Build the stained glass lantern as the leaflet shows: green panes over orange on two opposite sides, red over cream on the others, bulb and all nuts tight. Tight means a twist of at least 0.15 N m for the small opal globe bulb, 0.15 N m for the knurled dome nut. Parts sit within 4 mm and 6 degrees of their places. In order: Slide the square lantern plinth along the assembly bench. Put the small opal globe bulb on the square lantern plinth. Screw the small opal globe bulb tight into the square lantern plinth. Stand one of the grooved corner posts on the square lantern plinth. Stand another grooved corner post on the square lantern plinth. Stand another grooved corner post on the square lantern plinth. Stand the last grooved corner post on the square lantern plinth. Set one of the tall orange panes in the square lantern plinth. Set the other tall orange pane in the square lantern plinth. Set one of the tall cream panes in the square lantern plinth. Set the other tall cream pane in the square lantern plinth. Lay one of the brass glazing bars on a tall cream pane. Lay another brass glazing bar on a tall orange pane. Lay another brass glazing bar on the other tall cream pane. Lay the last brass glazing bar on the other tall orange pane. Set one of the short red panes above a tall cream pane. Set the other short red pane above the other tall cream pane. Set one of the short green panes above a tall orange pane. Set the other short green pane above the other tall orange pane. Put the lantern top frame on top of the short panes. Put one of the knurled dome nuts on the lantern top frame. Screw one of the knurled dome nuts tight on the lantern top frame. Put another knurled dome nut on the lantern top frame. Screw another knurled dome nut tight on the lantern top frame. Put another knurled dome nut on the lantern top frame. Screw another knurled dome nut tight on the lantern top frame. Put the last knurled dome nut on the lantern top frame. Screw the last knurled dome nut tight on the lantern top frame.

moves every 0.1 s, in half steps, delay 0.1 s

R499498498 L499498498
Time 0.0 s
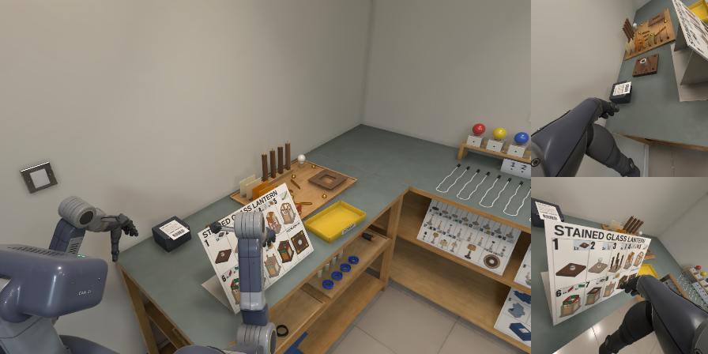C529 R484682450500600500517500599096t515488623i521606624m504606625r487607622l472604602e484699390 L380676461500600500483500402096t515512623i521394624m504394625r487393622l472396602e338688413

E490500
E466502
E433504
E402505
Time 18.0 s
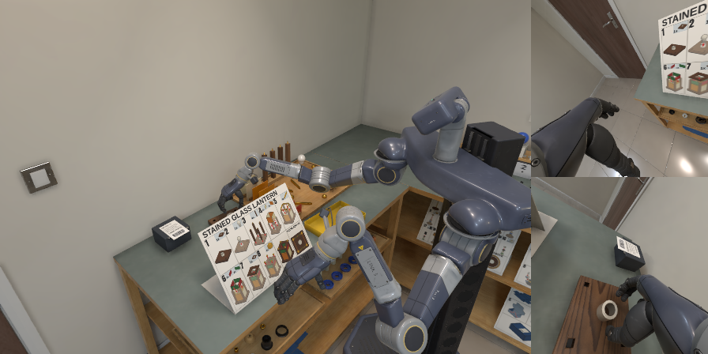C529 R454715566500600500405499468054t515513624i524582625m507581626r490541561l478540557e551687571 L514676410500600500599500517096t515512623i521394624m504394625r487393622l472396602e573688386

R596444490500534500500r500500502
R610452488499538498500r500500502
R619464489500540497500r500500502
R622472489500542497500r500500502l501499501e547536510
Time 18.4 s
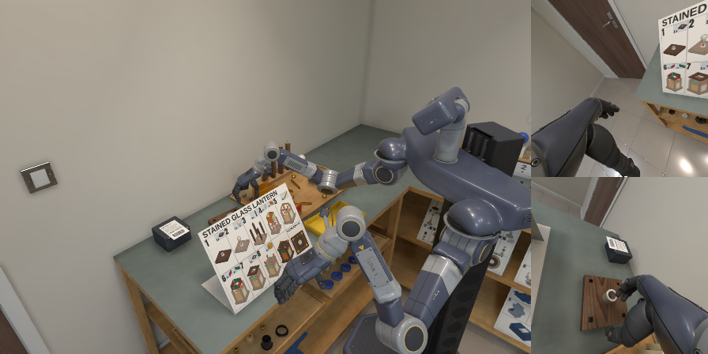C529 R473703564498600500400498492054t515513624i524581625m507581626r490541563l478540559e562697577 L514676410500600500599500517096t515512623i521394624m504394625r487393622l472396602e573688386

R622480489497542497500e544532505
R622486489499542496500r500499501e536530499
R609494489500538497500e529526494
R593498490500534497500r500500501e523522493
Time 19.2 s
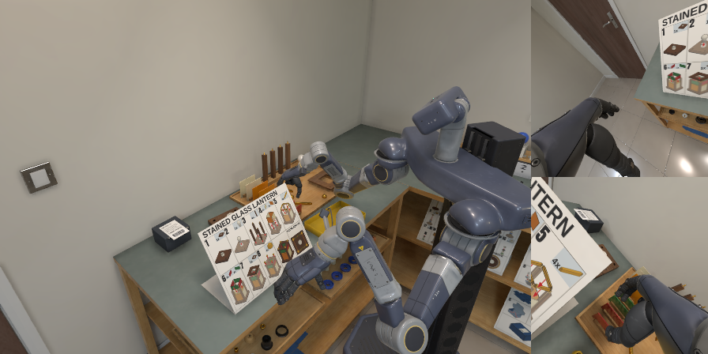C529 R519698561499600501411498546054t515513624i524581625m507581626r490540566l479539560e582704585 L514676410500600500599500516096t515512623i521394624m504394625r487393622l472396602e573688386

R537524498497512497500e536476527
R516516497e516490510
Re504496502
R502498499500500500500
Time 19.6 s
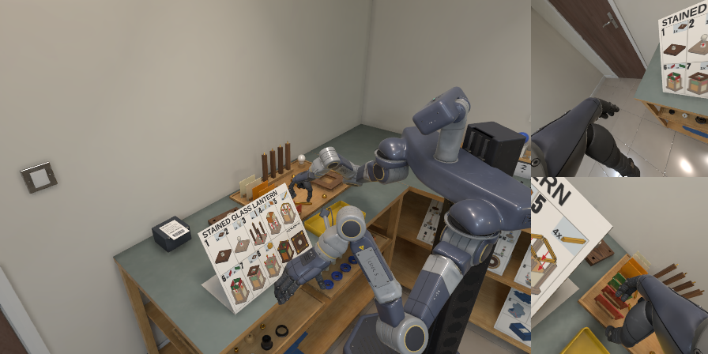C529 R528703561500600500417500556054t515513624i524581625m507581626r490540566l479539560e592698594 L514676410500600500599500517096t515512623i521394624m504394625r487393622l472396602e573688386

hold
hold
R502490499e494490500 L502490499e500492500
R502476499e496476501 L502476499e500478500
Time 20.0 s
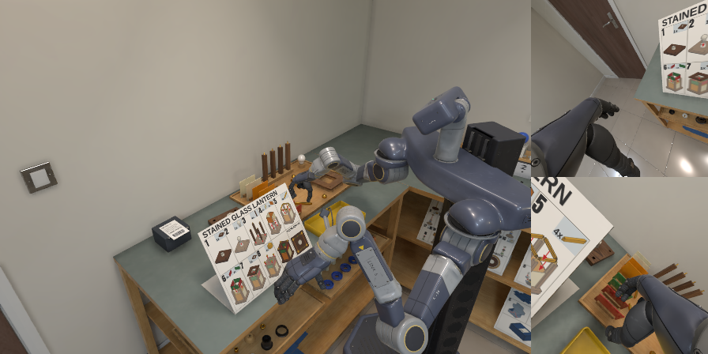C529 R528702560500600500417500556054t515513624i524581625m507581626r490540566l479539560e592697594 L514676410500600500599500517096t515512623i521394624m504394625r487393622l472396602e573688386

R503462500e496464501 L503462500e498464501
R503452500e490456501 L503452500e496456501
R503454500e492458499 L503454500e497458500
R502462499e496462498 L503462500e500462500
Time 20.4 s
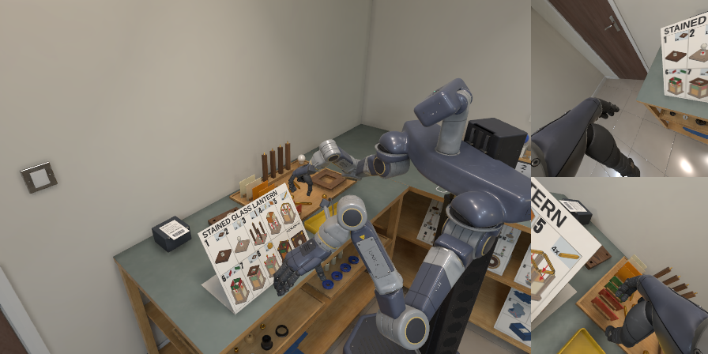C529 R528694561500600500417500556054t515513624i524581625m507581626r490540566l479539560e590690594 L514667410500600500599500517096t515512623i521394624m504394625r487393622l472396602e573681386

R502464499e499462498 L502464499e501464502
R502460499e497460500 L503460497e500462500
R503460500e497460500 L504460499e500462500
R503462500e497462500 L503462500e500464500
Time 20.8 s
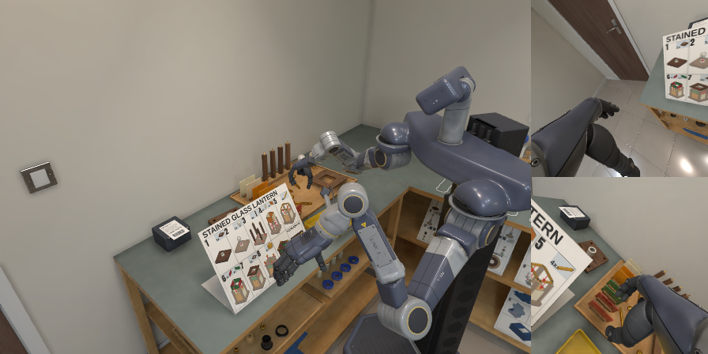C529 R528685560500600500417500556054t515513624i524581625m507581626r490540566l479539560e590682594 L514659410500600500599500517096t515512623i521394624m504394625r487393622l472396602e573672386

R503464500e499464498 L503466500e501466502
R503464500e499464498 L502466499e501466502
R502470499e503468497 L502470499e503470500
R502484499e507478496 L503482500e506480500
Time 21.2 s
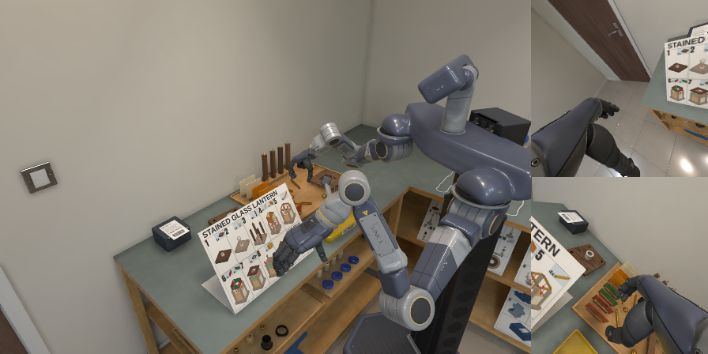C529 R528677561500600500417500556054t515513624i524581625m507581626r490540566l479539560e590674594 L514651410500600500599500517096t515512623i521394624m504394625r487393622l472396602e573664386

hold
L502500499
hold
hold
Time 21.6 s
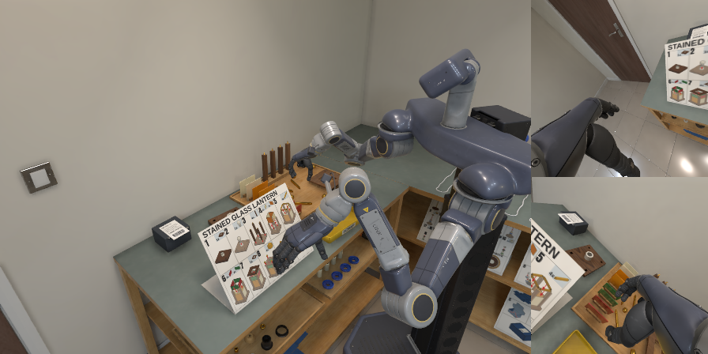C529 R528677561500600500417500556054t515513624i524581625m507581626r490540566l479539560e592671594 L514650410500600500599500517096t515512623i521394624m504394625r487393622l472396602e573662386

hold
B497495507
B492485521
B489476533
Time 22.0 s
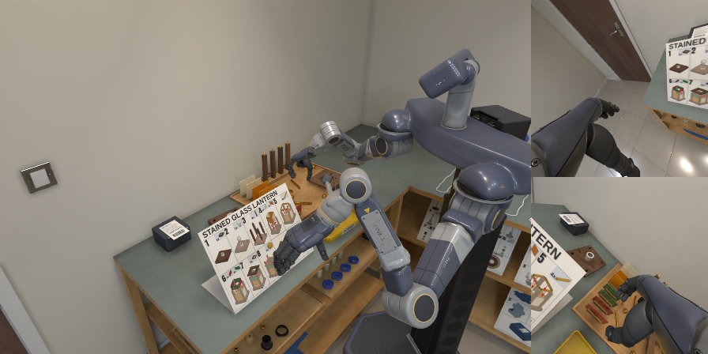C529 R527676560500600500416500554054t515513624i524581625m507581626r490540566l479539560e591671594 L515650409500600500598499518096t515512623i521394624m504394625r487393622l472396602e574662386

B488475534
B492484522
hold
R498498487502500499500
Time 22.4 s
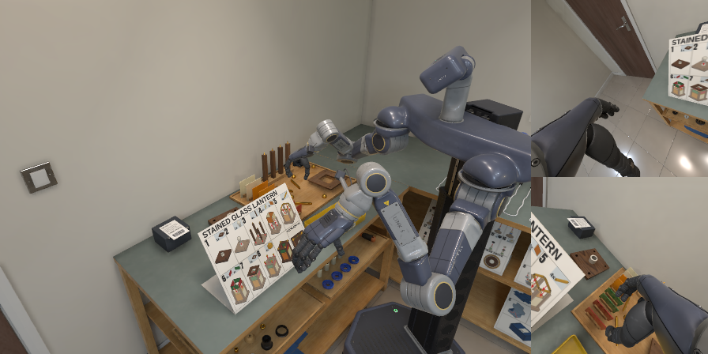C529 R525677562499600499412500548054t515513624i524581625m507581626r490540566l479539560e584671600 L525649411500600500597500526096t515512623i521394624m504394625r487393622l472396602e586662391

R500496486
hold
hold
hold
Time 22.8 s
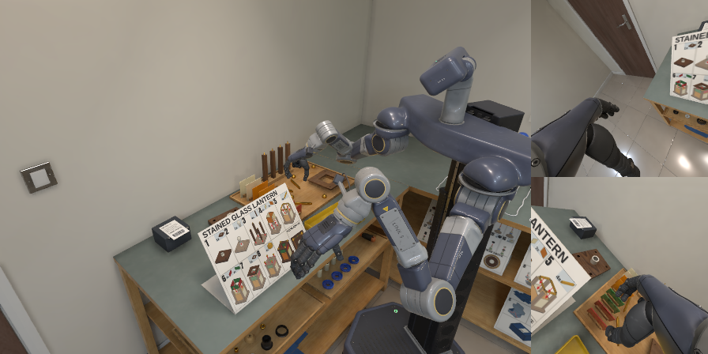C529 R524676559500600501412500547054t515513624i524581625m507581626r490540566l479539560e584671599 L524650408500600500597500526096t515512623i521394624m504394625r487393622l472396602e586662390

hold
hold
hold
hold
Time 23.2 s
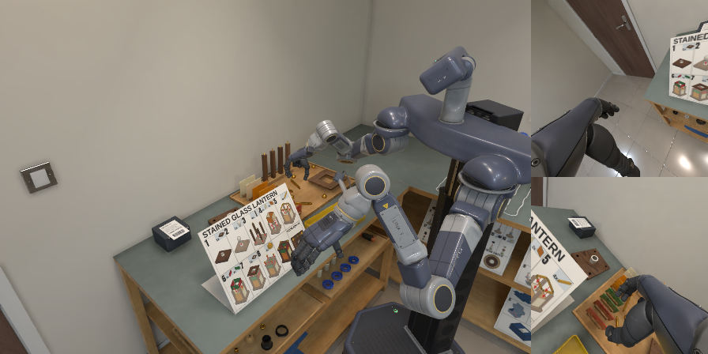C529 R524676561500600500412500548054t515513624i524581625m507581626r490540566l479539560e584671599 L524650410500600500597500526096t515512623i521394624m504394625r487393622l472396602e586662391

R506502523500504500500t500499500i500501500m500501499e524492513
R510506549500506500500e551486525
R515510577500510500500m500501500e572496520
R517512595500512500500e582510509
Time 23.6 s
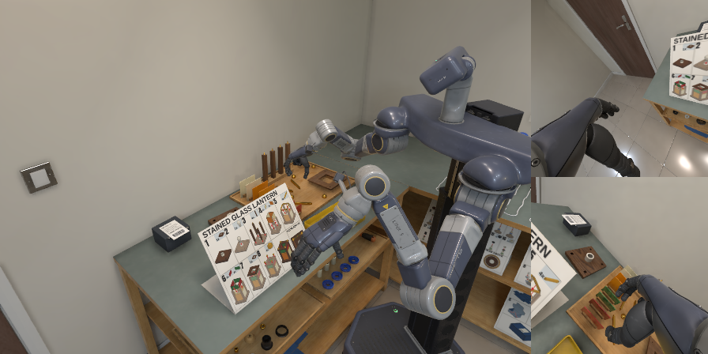C529 R525677565500600500413500550055t515512624i524582625m507582625r490540566l479539560e590669602 L524650409500600500597500526096t515512623i521394624m504394625r487393622l472396602e586662391

R517514610500514500500e580526493
R519518618501516502500
R521520622501518502500
R521518622500518500500e542528476
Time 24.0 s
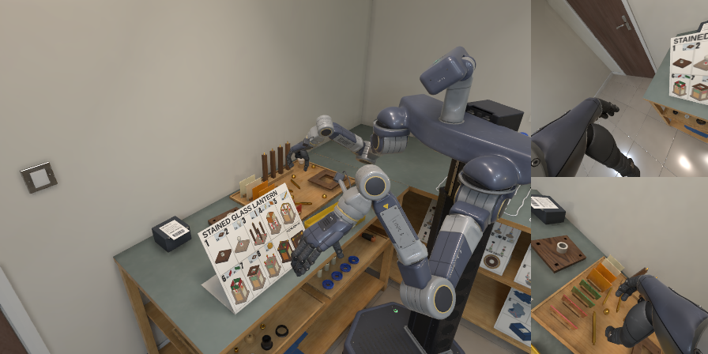C529 R528681593500600500420500560055t515512624i524582625m507582625r490540566l479539560e607674602 L524650409500600500597500526096t515512623i521394624m504394625r487393622l472396602e586662391

R521518622500516500500e512542465
R518520621501516502500e498542465
R518522621503518501500e481536469
R520522620503518501500e465532471
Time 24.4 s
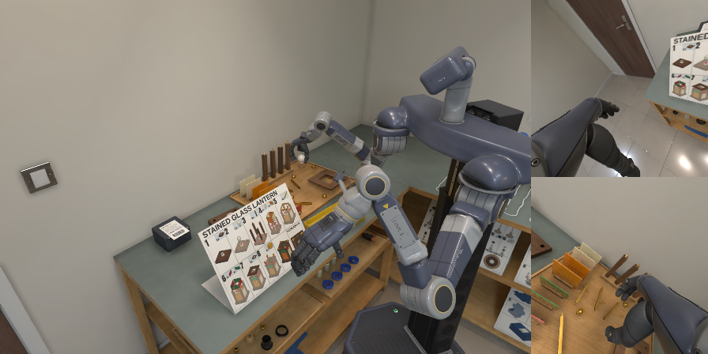C529 R531685616500600499427501568055t515512624i524582625m507582625r490540566l479539560e613681595 L524650410500600500597500526096t515512623i521394624m504394625r487393622l472396602e586662391

R520524620503516501500e455524477
R520526620503516501500e449514486
R519526618503518501500e444504493
R519528618500518500500e443492503
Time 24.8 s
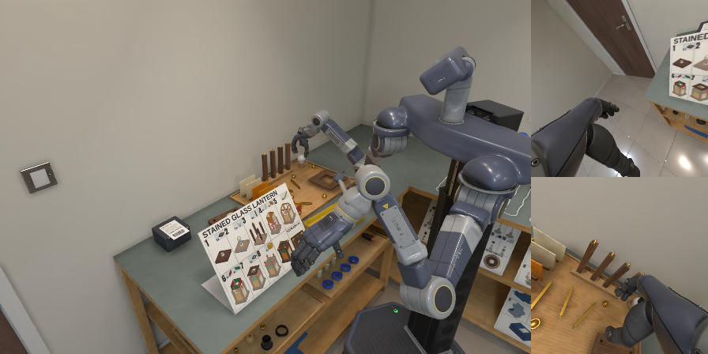C529 R535692647500600500438500578055t515512624i524582625m507582625r490540566l479539560e604686591 L524650410500600500597500526096t515512623i521394624m504394625r487393622l472396602e586662391

R516530618502516499500e459476518
R515530616503516501500
R516532615504516502500
R516536611503516501500
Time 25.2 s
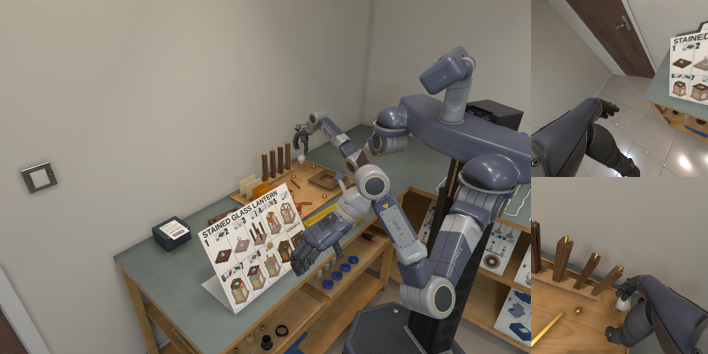C529 R539699674500600499448501585055t515512624i524582625m507582625r490540566l479539560e596681595 L524650410500600500597500526096t515512623i521394624m504394625r487393622l472396602e586662391

R513540596503514501500
R509540576504510502500
R503534547504506502500
R500526522503504501500
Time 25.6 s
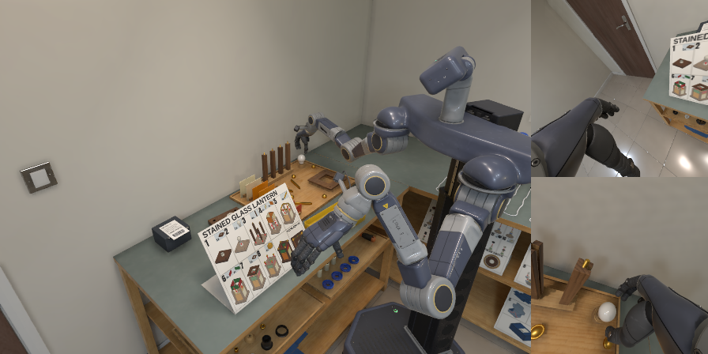C529 R541709693500600499456501590055t515512624i524582625m507582625r490540566l479539560e591670603 L524650410500600500597500526096t515512623i521394624m504394625r487393622l472396602e586662391

R498512508
R498500501
hold
hold
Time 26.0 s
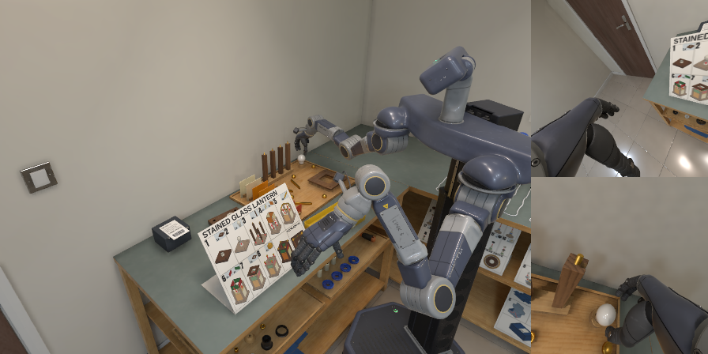C529 R541712695500600500457500590055t515512624i524582625m507582625r490540566l479539560e590667604 L524650410500600500597500526096t515512623i521394624m504394625r487393622l472396602e586662390

hold
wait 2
R502512499
R500526500501500502500
R500538500
